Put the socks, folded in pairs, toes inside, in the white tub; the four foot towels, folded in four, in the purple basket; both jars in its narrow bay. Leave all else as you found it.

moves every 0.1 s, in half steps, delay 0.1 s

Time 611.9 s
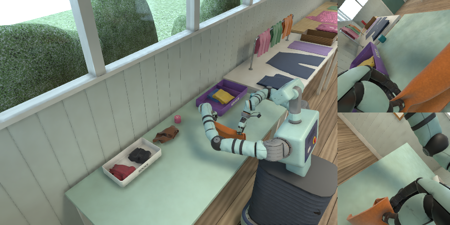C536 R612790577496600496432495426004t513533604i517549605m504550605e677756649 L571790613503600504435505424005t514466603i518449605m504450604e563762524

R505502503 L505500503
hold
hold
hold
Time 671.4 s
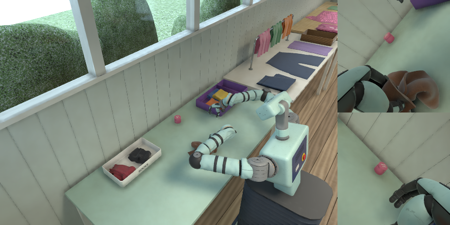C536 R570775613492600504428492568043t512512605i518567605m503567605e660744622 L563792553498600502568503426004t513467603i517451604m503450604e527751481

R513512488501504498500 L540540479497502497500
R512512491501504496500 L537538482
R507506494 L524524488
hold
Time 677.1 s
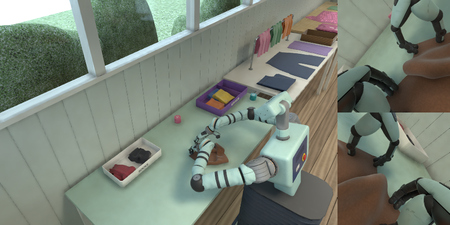C536 R543812576495600500400495495036t512515604i518564605m504564605e636772607 L531812550497600504567505426040t513487604i518434606m503434605e526770459

Rt501509499i500494499m500497499 Lt501490499i500507499m500504499
Rt502516497i500490498m500495498 Lt501484497i500511498m500506499
Rt502518497i500489498m500494499 Lt502481497i500511498m500506499
Rt502515496i499491498m500494499 Lt501485497i500509498m500506499
Rt501509498i499494499m500495500 Lt501492499m500505500
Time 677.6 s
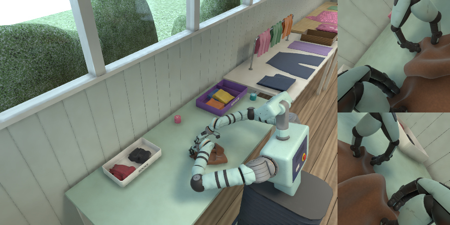C536 R543813576495600500400495495018t513527602i518555604m504559604e636772607 L531813550497600504567505426020t513474602i518444604m503439604e526770459

R502504499t500503500i500497500 Lt500499500i500503500
Rt499498502i500500501 Lt500502501i500501501
Rt499496502m500499501 Lt499503501
Rt499495502i500501501 Lt499503501
Rt499494502i500502501m500500501 Lt499504501i500499500
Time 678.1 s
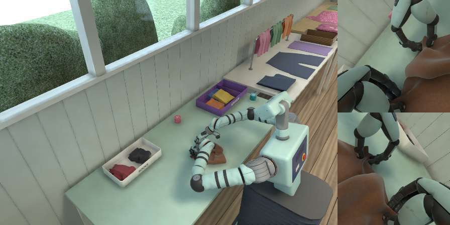C536 R543813576494600500400494495008t514532602i517552604m504554604e636772607 L530813550496600504567505426012t514470602i518447605m503444604e526770459

Rt499491502i500504501m500502501 Lt499507502i500496501m500498501
Rt499490502i501505501m500503501 Lt499509502i500494501m500497501
Rt499490502i501505501 Lt499509502
Rt499490502i501504501m500503501 Lt500510502i500495501
Rt500490502i500503501 Lt500509501i500497500m500498500
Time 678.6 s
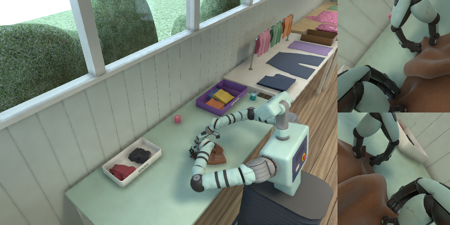C536 R543813576494600500400494495017t513527603i518556605m504556605e636772607 L531812550496600504567505426020t513475604i518442605m503442605e526770459

Rt500490502i500503500m500503500 Lt500510502i500497500
Rt500495501i499500500m499500500 Lt500504501i500501500m500501501
Rt500496501i500498500m500498500 Lt500495499i500506499m500502500
Rt501503499i500496499m500498499 L501508498t501488497i500510498m500504499
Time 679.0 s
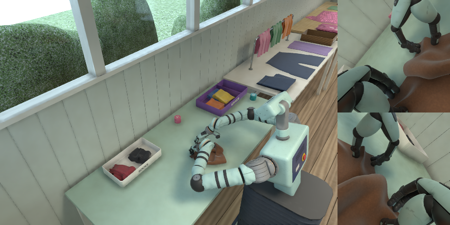C536 R543812576495600500400495495022t512524604i518558605m503558605e636772607 L530812550496600504567505426025t513478604i518440605m503441605e526770459

Rt501510498i500492498m500496499 Lt502483495i500512497m500506498
Rt502516496i499489497m500495498 Lm500504499
Lt500494499i500504499
Ri500494498m500496499 Lt500495499i499504499m500502500
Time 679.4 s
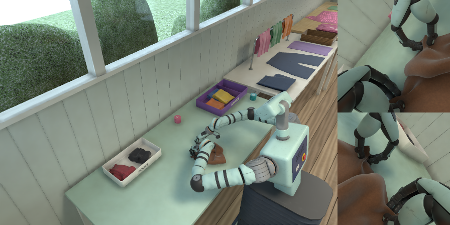C536 R543813576495600500400495495008t513532602i517551604m503554604e636772607 L531813550496600504567505426008t514468602i518449604m503446604e526770459

Rt501508497i500494498 Lt501491497i499507498m500503499
Rm500496499 Lt501490497m500504499
R502506499t501509497i500493498 Li500508498
Lt501490497
Ri500492498 Lt501490496i500509497m500503499
Rm501496499 Lt501489496m500503500
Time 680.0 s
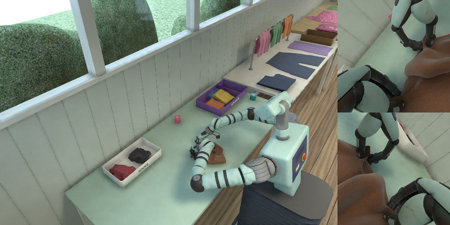C536 R543813576494600500400494495003t514534602i518550604m503552604e636772607 L531813550496600504567505426004t514466602i517449604m503450603e526770459

Rt501510496
Ri499492497 L500506500i500509497
Rm500496499 Li500510497
Lm500502499
Lt500488496
Ri500491497m500496499
Lm500502499
Li499510496m500503499
Rt501511496 L502506501t500488495
R502496499m500496499 L502496499
R504484499 L502484499
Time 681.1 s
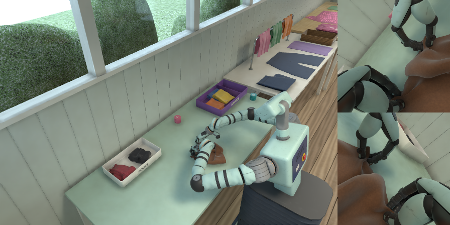C536 R543813576494600500400494495003t513534602i517549604m504551604e636772607 L531812550496600504567505426003t514466603i517450605m503451603e526770459

R504472501m500495499 L502474499i500510497
R507464502t501511496i500490497 L502466499
R514460505500504500500m500496498 L504458499
R521458509500508500500t501512495m500496498 L505456497500498500500t501488495
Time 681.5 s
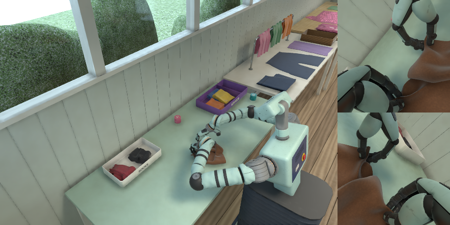C536 R544806577495600500400495496002t514534603i518549605m503549605e636769609 L531806550496600504567505426002t514466603i517452605m503452603e526767459

R531452517500514500500t501513495i499490496 L508452498500496500500t501487495
R540448520500520500500 L510448497500494500500
R547446521499522498500 L511444495500494500500
R549444520499524498500 L513444495500494500500i499510497m501503500
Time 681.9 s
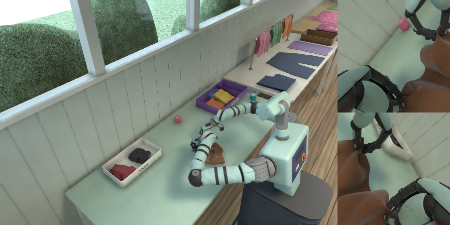C536 R551795581494600501401494508002t513534603i517549605m503549604e641763613 L532795549496600504569506428002t514466603i518452605m503452603e524761460

R548444518500524500500i500489496 L515444494i499510496
R547444515500520500500m501495498 L517446494498496501500
R544446511499516498500 L516446492498494501500t501486494i500510496m500503499
R541448508499516498500 L518448491
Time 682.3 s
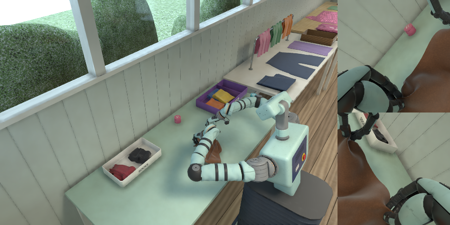C536 R562783585494600502403494524002t513534603i518549605m504549605e648754618 L535782548496600504572506431002t513466603i517452605m504452604e523752462

R542448501499514498500m500495498 L522448490499498498500
R545446499499512498500 L526448487499496498500
R547446496499512498500 L527448485
R546448494499512498500 L527448485498498501500
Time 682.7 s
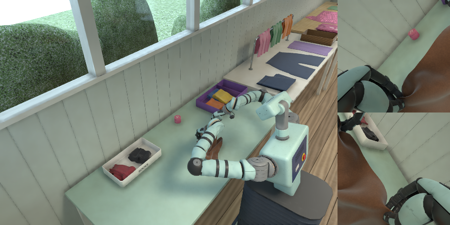C536 R571771585495600502406494535002t513534603i518549605m504549605e654743620 L540771546496600504574505432001t513466603i518452605m504452604e523743463

R544450493499512498500 L529450484498498499500
R543452491499510498500 L530454482499498498500
R542456487499508496500 L530456480499498498500
R539460484499506496500 L532460479498498499500
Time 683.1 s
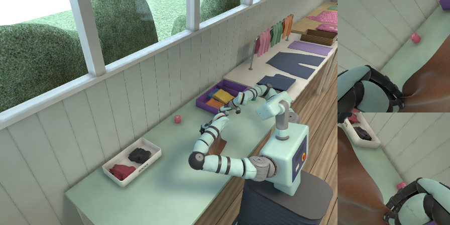C536 R581760584496600502409495542002t513534603i518549605m504549605e660733620 L546760542497600503575504434001t513466603i518452605m504452604e525732463

R536462480499504496500 L532464479498498499500
R536464478499504496500 L529464478497498497500
R536466478498504494500 L529466476497498495500
R537470476496502493500 L533468475495498495500
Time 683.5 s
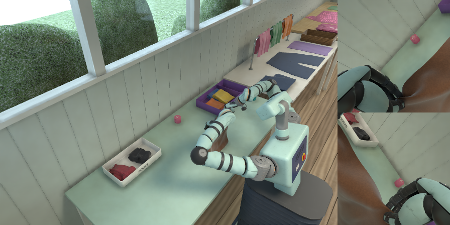C536 R589751580498600501411498546002t513534603i518549605m504549605e664724619 L553751537499600501576502435001t513466603i518452605m504452604e527722462

R537472476496502493500 L534472472494500493500
R537472474496502491500 L534474472494500491500e511474493
R534474472495502489500 L534474472492500492500e509476496
R533478475494502491500 L532478473494500493500
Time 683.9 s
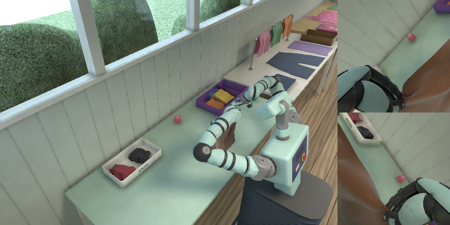C536 R597745574504600498412504547002t513534603i518548605m504549605e667716616 L560745531504600497576495435001t513466603i518452605m504452604e530715460

R521488484497500495500 L520488482497498495500
hold
hold
hold
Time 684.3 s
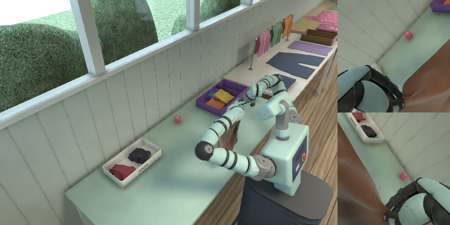C536 R600743571507600496412508547002t513534603i518548605m504549605e669712615 L564742528507600495576491436001t513466603i518452605m504452604e532711459

hold
hold
R503500497
hold
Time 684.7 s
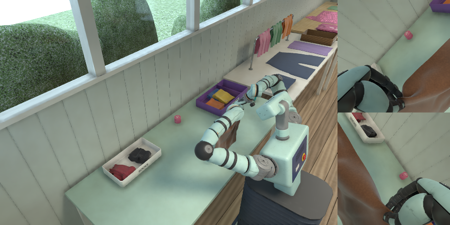C536 R600743571508600496412508547002t513534603i518548605m504549605e669712615 L564742528507600495576491436001t513466603i518452605m504452604e532711459

R501500498
hold
hold
hold
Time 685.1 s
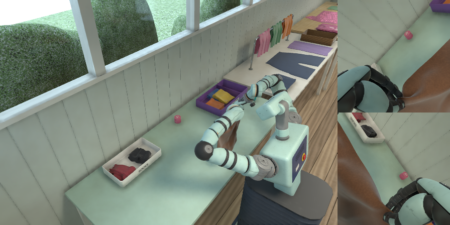C536 R600743571508600496412508547002t513534603i518548605m504549605e669712615 L564743528507600495576491436001t513466603i518452605m504452604e532711459

hold
hold
hold
hold
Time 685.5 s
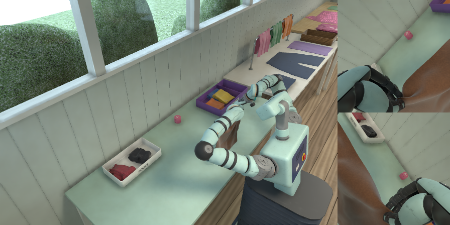C536 R600743571508600496412508547002t513534603i518548605m504549605e669712615 L564743528507600495576491436001t513466603i518452605m504452604e532711459

hold
hold
hold
hold
